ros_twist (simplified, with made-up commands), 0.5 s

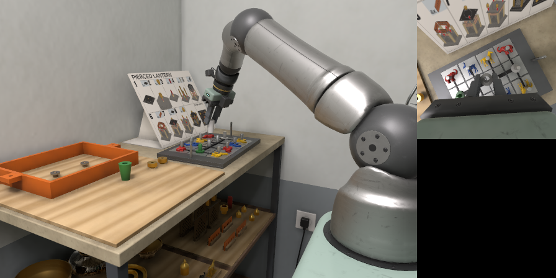R 609 -498 107, 39 -13 -91, -33 -94 -1, 26. Base. Camera 52 559 328, 46 -86 -24, -88 -47 1

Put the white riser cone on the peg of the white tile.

twist: {linear: {x: -0.023, y: -0.177, z: 0.002}, angular: {x: 0.00, y: 0.00, z: -0.40}}
gripper: {position: 0.000}
cmd_vel: {linear: {x: 0.000, y: 0.000}, angular: {z: 0.000}}
